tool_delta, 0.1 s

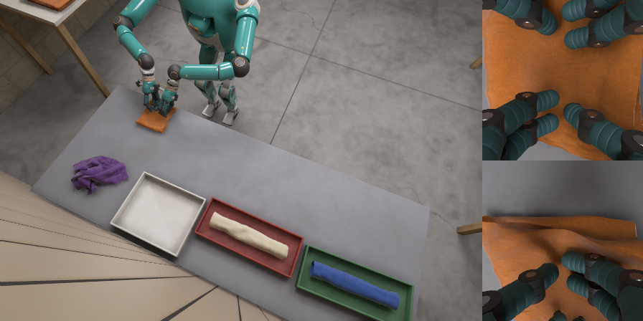R -439 1095 796, -5 85 -53, 37 51 78, 4, tips 0 -12 145, 12 7 145, -12 11 147. L -370 1095 768, -37 85 -37, 38 50 78, 3, tips 0 9 145, 12 -11 147, -12 -10 146. Base. Camera 1116, 2 91 42, 100 -2 0

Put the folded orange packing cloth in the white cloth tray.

R500506502499500500505t500500500i500510503m500500500 L499507502499500500509t500509503i500500500m500500500 B500500500
